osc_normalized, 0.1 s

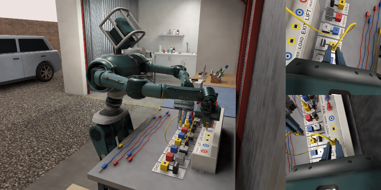R 607 -137 184, -1 52 -85, 100 1 0, 14. L 458 -48 138, 1 -52 -85, -100 -1 0, 14. Base. Camera 695 -1114 603, -39 88 -28, 91 41 1

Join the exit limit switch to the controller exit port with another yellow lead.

[0.007, 0.020, -0.082, 0.012, -0.011, -0.012, 1.00, 0.000, -0.015, -0.085, 0.000, 0.000, 0.000, 1.00, 0.000, 0.000, 0.000]
